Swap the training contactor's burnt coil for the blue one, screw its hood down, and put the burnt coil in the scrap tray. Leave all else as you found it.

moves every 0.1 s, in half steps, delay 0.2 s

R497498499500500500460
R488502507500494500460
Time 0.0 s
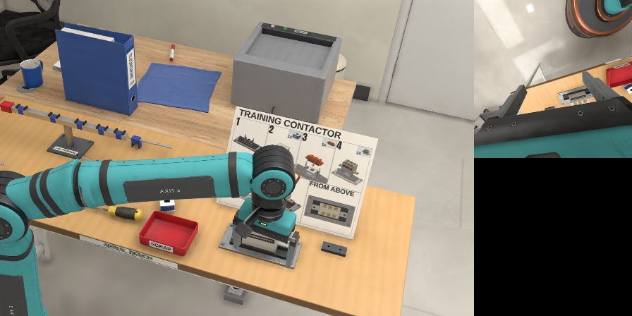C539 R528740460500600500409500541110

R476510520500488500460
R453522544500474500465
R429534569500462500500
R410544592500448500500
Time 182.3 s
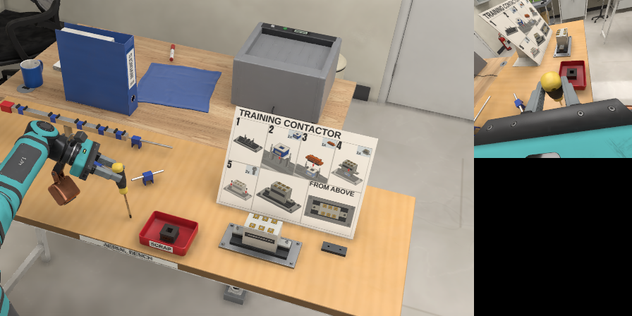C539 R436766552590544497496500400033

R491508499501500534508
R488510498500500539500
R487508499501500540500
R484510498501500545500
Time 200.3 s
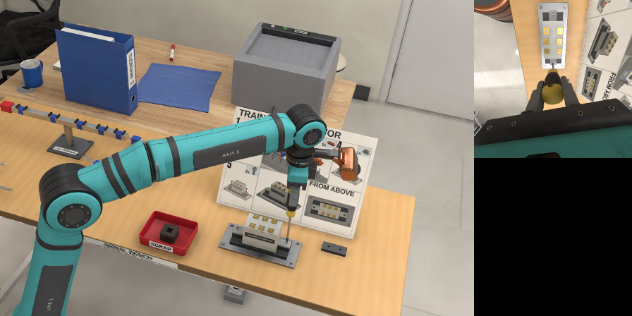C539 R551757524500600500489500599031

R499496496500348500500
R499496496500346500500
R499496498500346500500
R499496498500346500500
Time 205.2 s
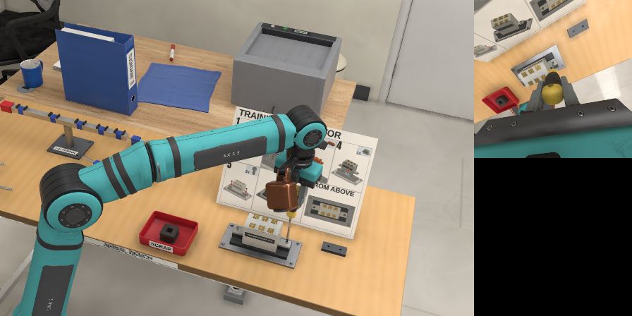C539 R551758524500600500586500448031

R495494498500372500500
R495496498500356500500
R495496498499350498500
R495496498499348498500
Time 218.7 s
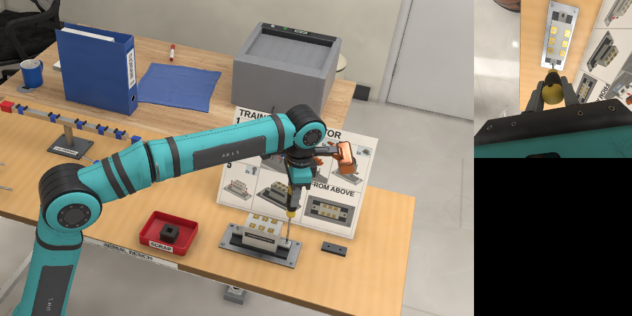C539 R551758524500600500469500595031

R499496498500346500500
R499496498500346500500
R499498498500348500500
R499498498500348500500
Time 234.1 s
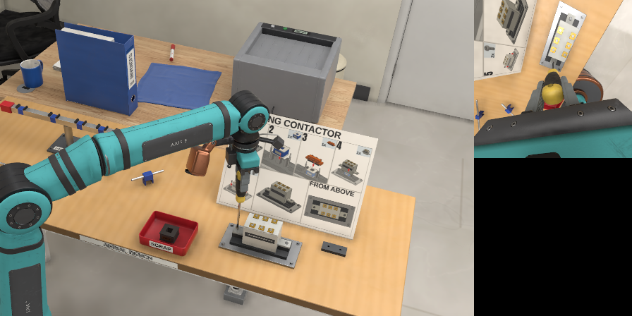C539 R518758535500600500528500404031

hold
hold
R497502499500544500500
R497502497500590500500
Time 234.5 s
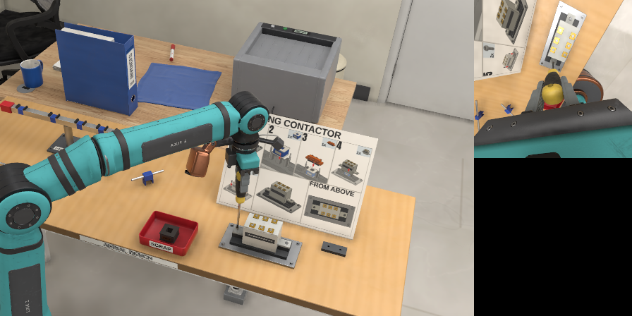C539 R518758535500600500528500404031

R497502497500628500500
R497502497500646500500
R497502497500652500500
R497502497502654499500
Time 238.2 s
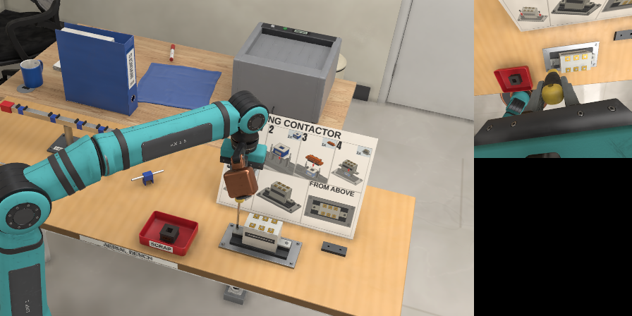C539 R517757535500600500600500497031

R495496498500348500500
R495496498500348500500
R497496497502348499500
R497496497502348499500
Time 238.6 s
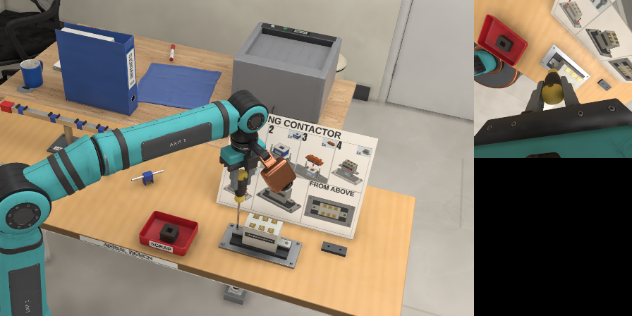C539 R517757535500600499570501571031

R496496495502346499500
R497496497502346499500
R497496497500346500500
R499496496500348500500
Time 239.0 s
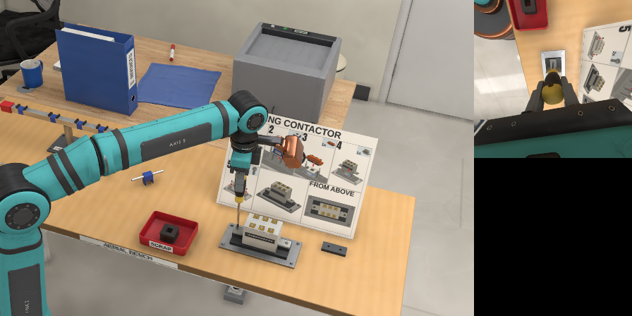C539 R517757535500600500495500600031

R499498496500348500500
R499498496500348500500
R499498498500346500500
R499496498500346500500
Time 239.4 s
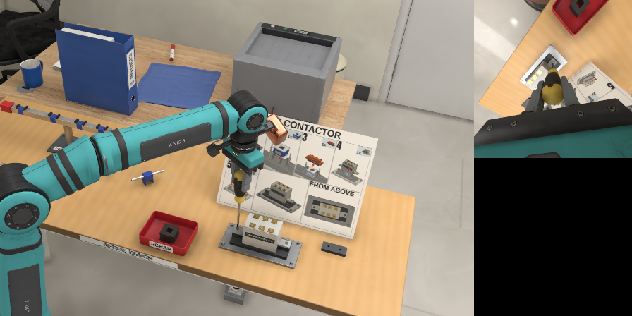C539 R517757535500600500423501563031

R500496500501346502500
R500496500501348502500
R500496500500348500500
R500496500500348500500
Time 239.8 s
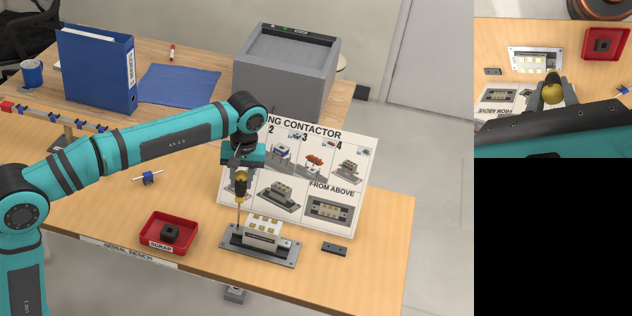C539 R517757535500600500401500485031

R500496500500346500500
R498498501498346501500
R498498501498346501500
R498502501497348499500
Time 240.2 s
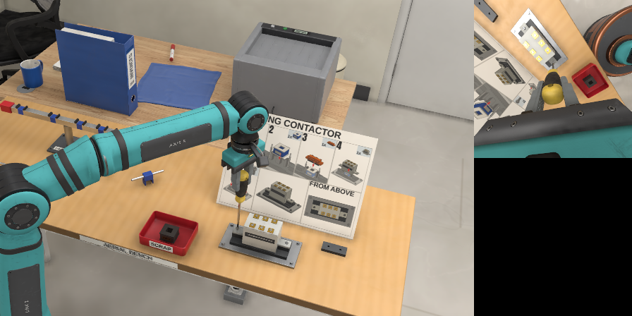C539 R518757535500600501444501417031

R498504501500366500500
R497504499500442500500
R497504499500528500500
R497502499500600500500
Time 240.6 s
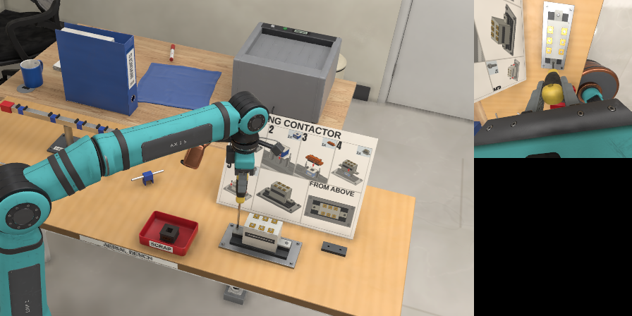C539 R518758535500600500512500401031

R497502497500634500500
R497502497500648500500
R497500497502652499500
R497500497502654499500
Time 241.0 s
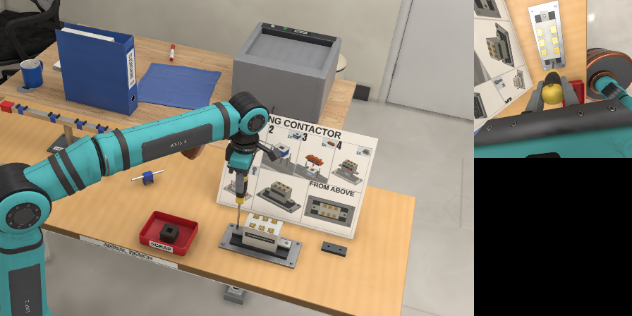C539 R518758535500600500455500411031

R495500498502654499500
R495500498502654499500
R495500498499654498500
R496500500499654498500
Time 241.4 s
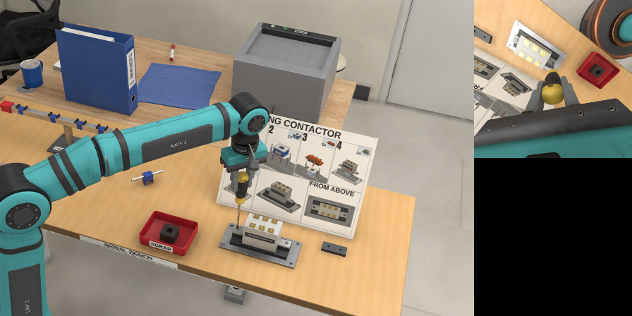C539 R517758535500600500404500473031

R496500500499654498500
R496500500501654497500
R496500500501654497500
R496500500501654497500
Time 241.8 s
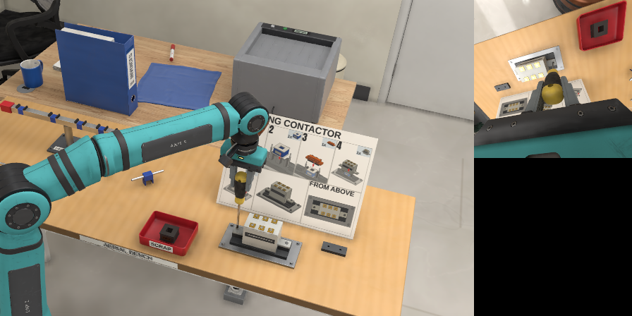C539 R517758535499600500415500553031

R496500501499654498500
R496500501499654498500
R496500501499654498500
R498500501499654498500
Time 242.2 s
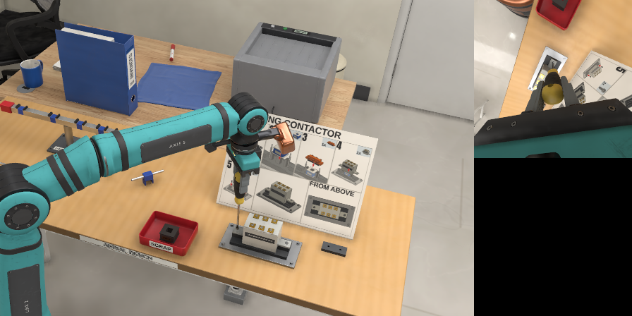C539 R517758535500600500483500598031

R498500501500654500500
R498500501500654500500
R498500501500654500500
R498500501500654500500
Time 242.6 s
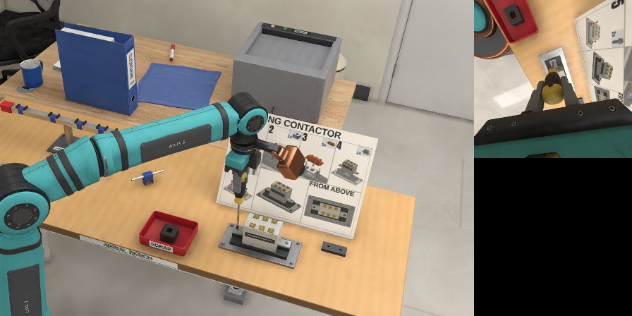C539 R517758535500600501561500579031

R500500500500654500500
R500500500500654500500
R500500500500646500500
R500500500500608500500
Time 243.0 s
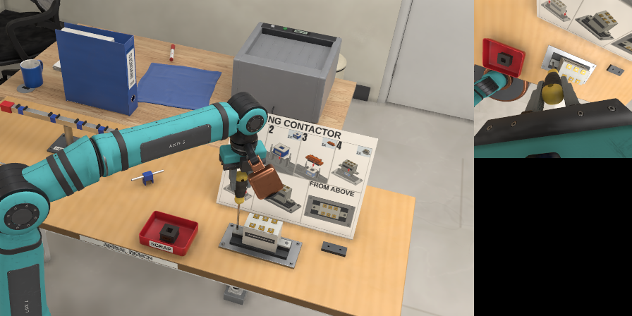C539 R517758535500600501600500508031

R500500500500564500500
hold
hold
hold
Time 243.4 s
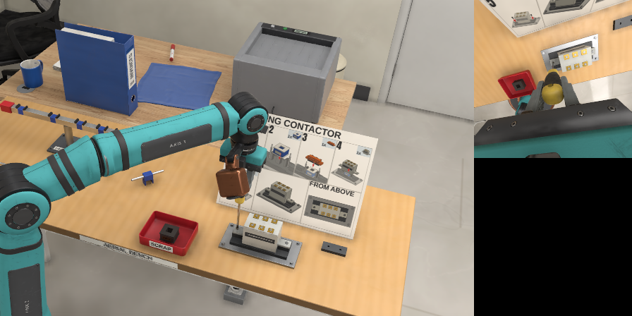C539 R517758535500600500593500462031

hold
R497494499
R497490499500492500500
R496490500500452500500
R496490500499408498500
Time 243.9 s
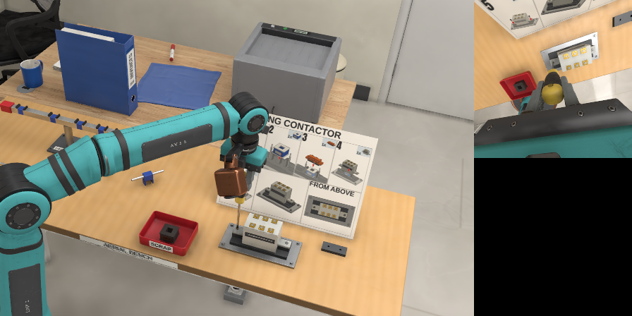C539 R517758535500600500592500461031

R495494498499372498500
R495494498499356498500
R495496498500350500500
R495496498500348500500
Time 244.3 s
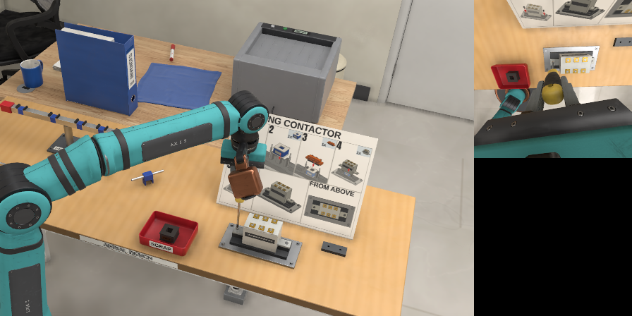C539 R517757535500600500600500507031

R495496498500348500500
R497496497502348499500
R497496497502346499500
R497498497502346499500
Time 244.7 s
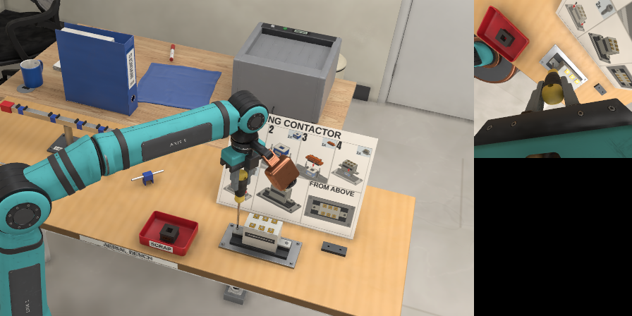C539 R517757535500600499563501578031

R497498497502346499500
R497498497500348500500
R499496496500348500500
R499496496500348500500
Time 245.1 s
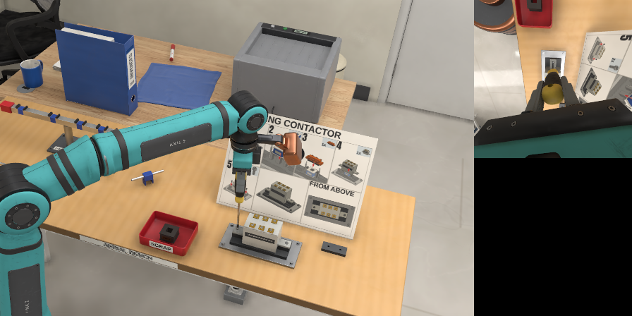C539 R517757535500600500484500599031

R499496496500346500500
R499496498500346500500
R499496498500346500500
R500496500500348500500
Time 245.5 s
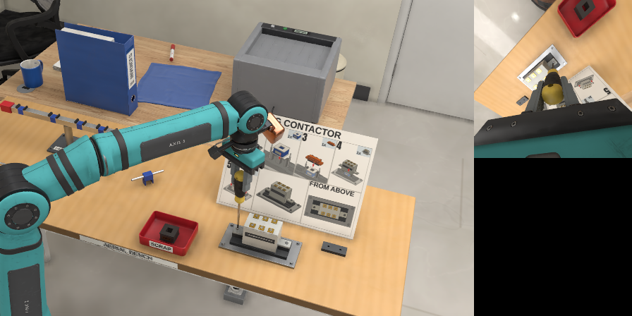C539 R517757535500600499416501555031

R499498498501348502500
R500498500501348502500
R500498500498346501500
R500496500498346501500
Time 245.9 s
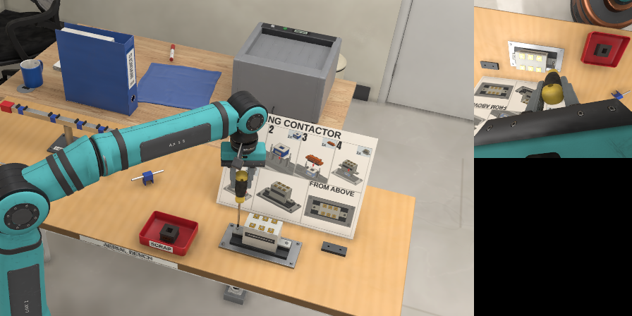C539 R517757535501600500403501475031

R498496501498346501500
R498496501500348500500
R498500501500350500500
R498504501500366500500
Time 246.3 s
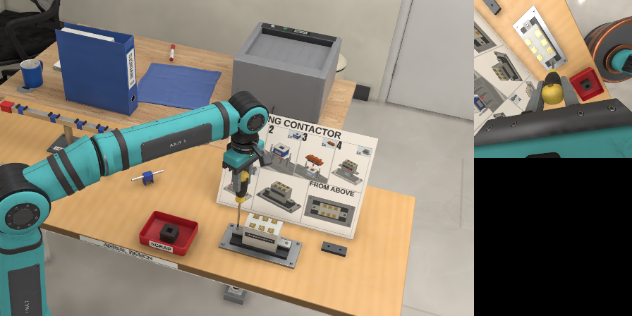C539 R518757535500600500453500412031

R497506499499440498500
R497504499498528501500
R497502499500600500500
R497502497500636500500
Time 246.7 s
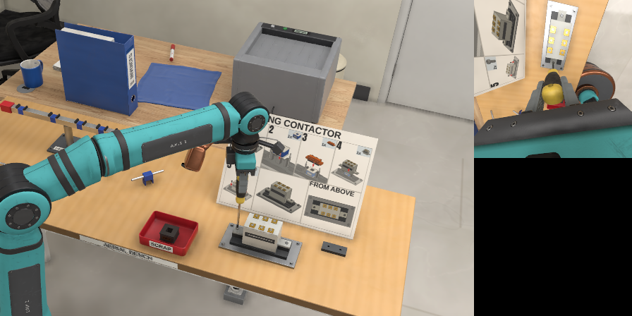C539 R518758535500600500511500401031

R497502497500648500500
R497500497502652499500
R497500497502654499500
R495500498502654499500
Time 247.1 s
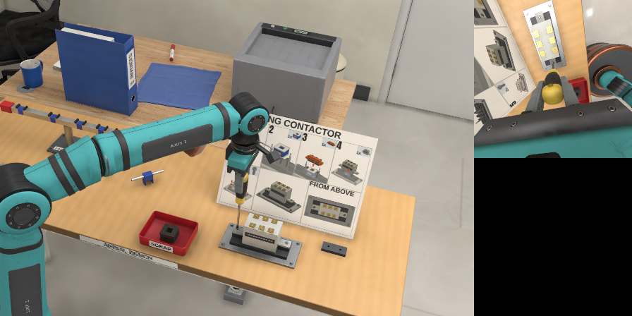C539 R518758535500600500446500416031

R495500498502654499500
R495500498501654497500
R496500500499654498500
R496500500499656498500
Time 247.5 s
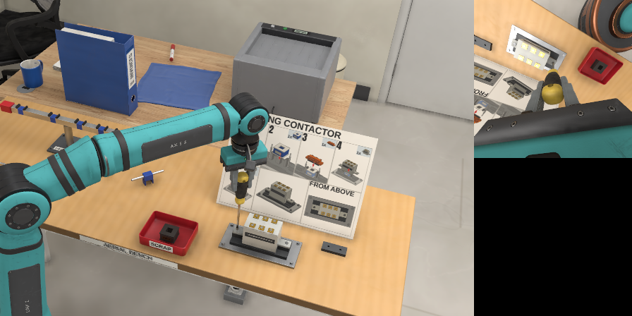C539 R517758535500600500401500483031

R496500500499656498500
R496500500501654497500
R496500500501654497500
R496500501499654498500
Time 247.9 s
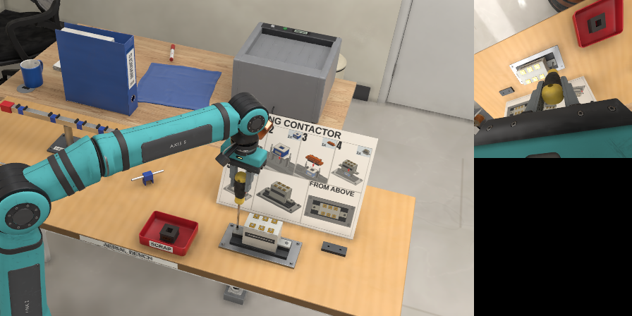C539 R517758535499600500422500562031

R496500501499654498500
R496500501499654498500
R498500501499654498500
R498500501499656498500
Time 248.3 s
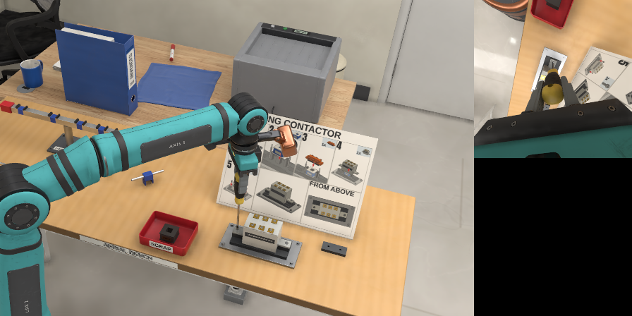C539 R517758535500600500493500600031

R499500503500656500500
R498500501500654500500
R500500500500654500500
R500500500500654500500
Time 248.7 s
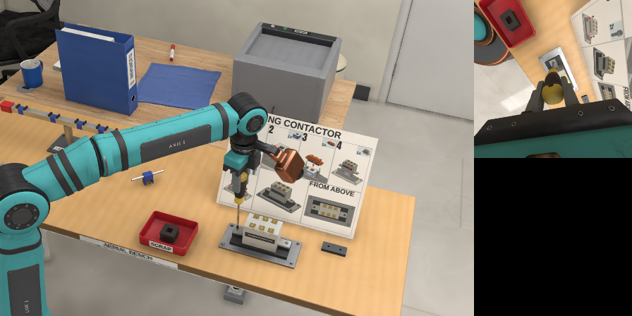C539 R517758535500600500569500572031

R500500500500654500500
R500500500500648500500
R500500500500608500500
R500500500500564500500
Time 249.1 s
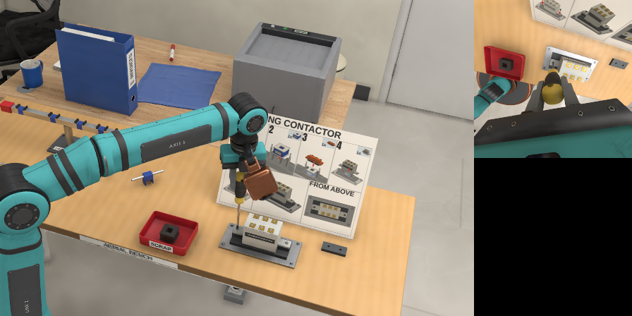C539 R517758535500600500600500498031

hold
R497500499
hold
hold
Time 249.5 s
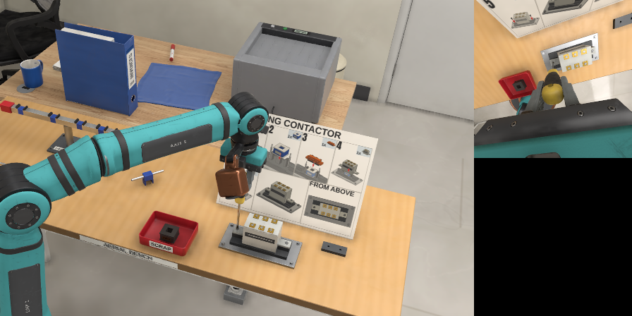C539 R517758535500600500592500462031

R497494499
R497490499500492500500
R497490499500454500500
R496490500499408498500
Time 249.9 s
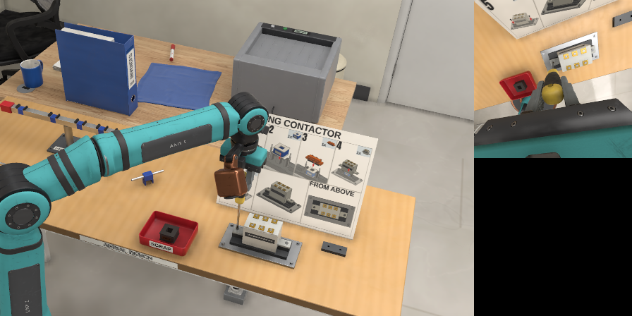C539 R517758535500600500592500462031

R496494500499372498500
R496496500499356498500
R495496498500350500500
R495496498500348500500
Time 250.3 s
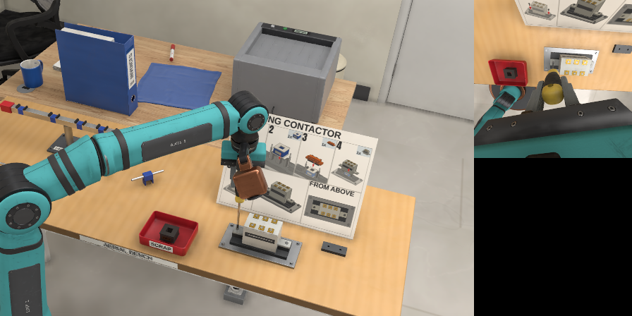C539 R517758535500600500599500517031

R495496498500348500500
R495496498501348497500
R497496497501348497500
R496496495502346499500
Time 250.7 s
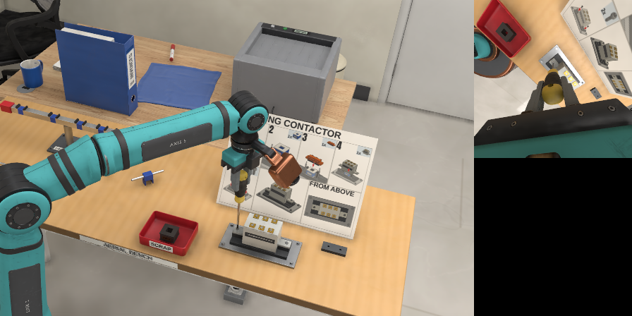C539 R517758535500600500554500584031

R497496497500346500500
R499498496500346500500
R499498496500346500500
R499498496500348500500
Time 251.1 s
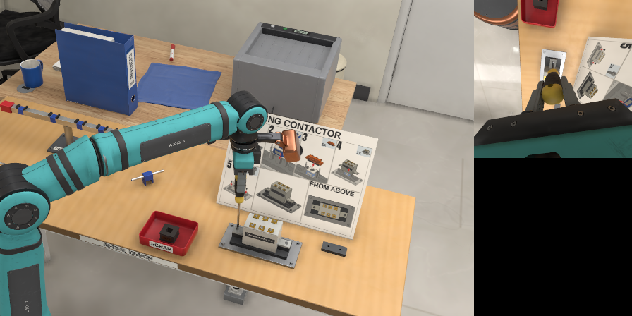C539 R517758535500600500474500597031

R499496496500348500500
R499496498500348500500
R499496498500346500500
R499496498500346500500
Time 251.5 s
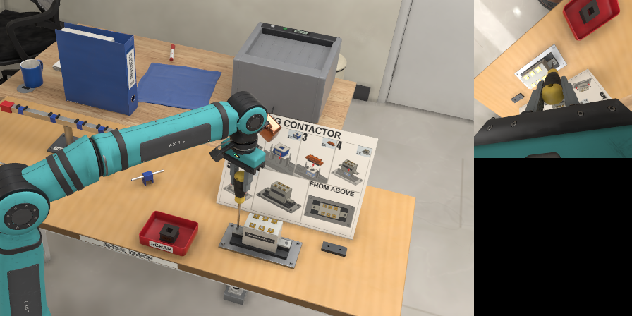C539 R517758535501600500411501546031

R499496498500346500500
R500496500498348501500
R500498500498348501500
R500498500498348501500
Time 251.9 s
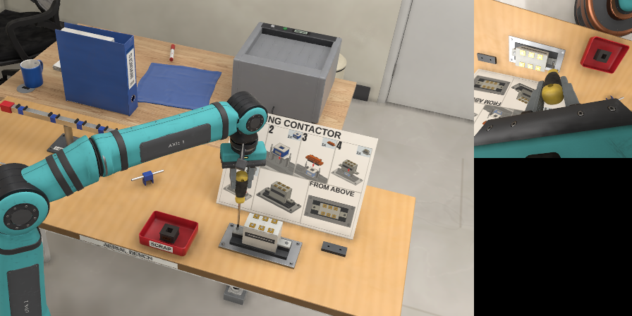C539 R517757535501600500406501465031

R498498501498346501500
R498496501498346501500
R496500501498348501500
R498504501498366501500
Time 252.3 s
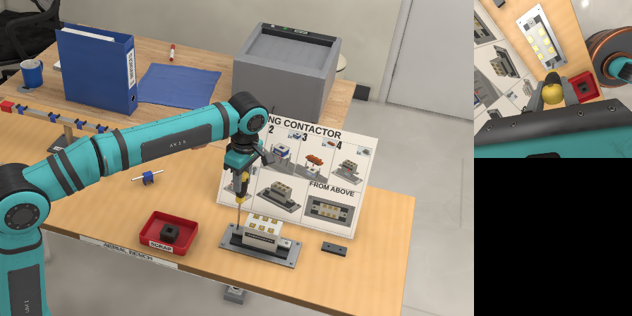C539 R518758535501600500463501407031

R498506501500442500500
R497504499500528500500
R497502499500600500500
R497502497500634500500
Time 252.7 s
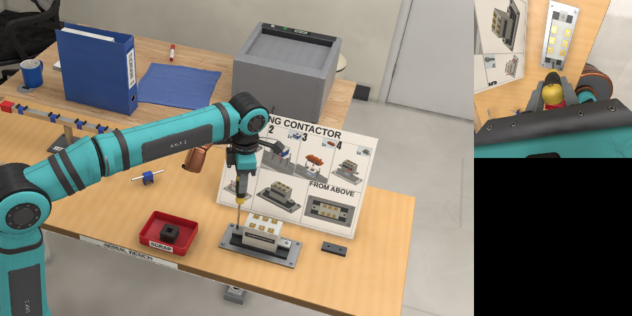C539 R518758535500600500507500400031

R497502497500648500500
R497502497502654499500
R497500497502654499500
R497500497502654499500
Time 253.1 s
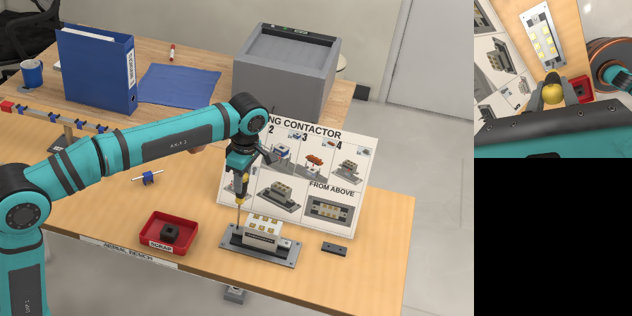C539 R517759535500600500437500422031

R495500498502654499500
R495500498502656499500
R496500500501656497500
R496500500501656497500
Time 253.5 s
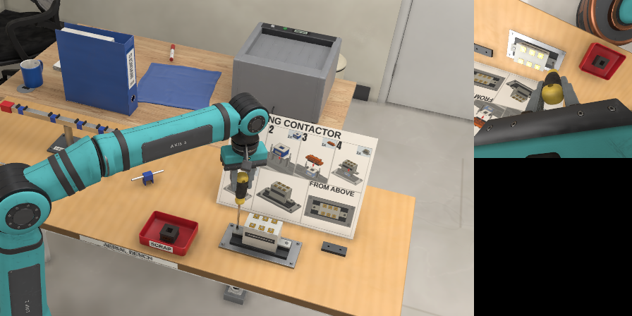C539 R517759535500600500400500494031

R496500500499654498500
R496500500499654498500
R496500500499654498500
R496500501499656498500
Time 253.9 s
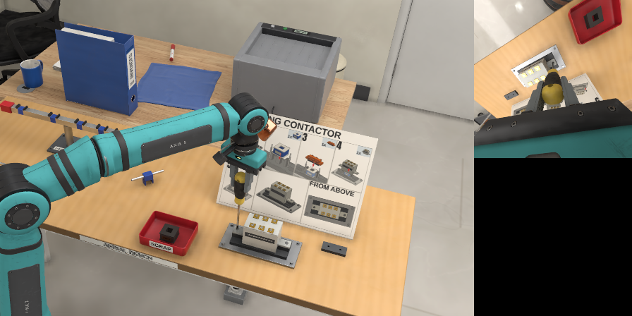C539 R517759535500600500428500570031

R496500501499656498500
R496500501499656498500
R496500501499654498500
R498500501499654498500
